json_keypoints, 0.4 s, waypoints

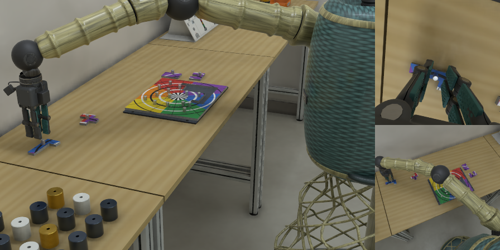R 994 49 54, 0 1 -100, -37 -93 -1, 27. Base. Camera 485 1478 747, 4 -90 -43, -100 -4 -1
{"arm": {"points": [993.6, 47.8, 174.0, 1002.6, 70.6, 54.2, 985.0, 26.9, 53.8]}, "base": [0.0, 0.0, 0.000]}

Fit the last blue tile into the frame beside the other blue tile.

{"arm": {"points": [994.2, 47.2, 148.1, 1003.1, 70.0, 28.3, 985.5, 26.3, 27.9]}, "base": [-0.1, 0.1, 0.000]}
